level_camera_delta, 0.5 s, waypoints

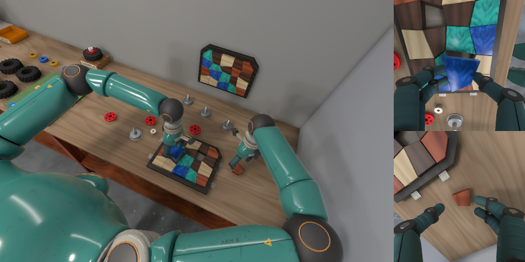R 215 650 324, -1 100 1, 80 0 60, 51, tips 0 -34 145, 12 33 147, -12 34 147. L -43 658 373, 0 100 0, -49 0 -87, 42, tips 0 32 145, 12 -31 146, -12 -25 146. Base. Camera 1610, 6 81 58, 100 -7 0

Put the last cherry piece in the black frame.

R514521497501475499499t500501500i500501500m500500500 L501515497500500500485t500489498i500509498m500509497 B500500500
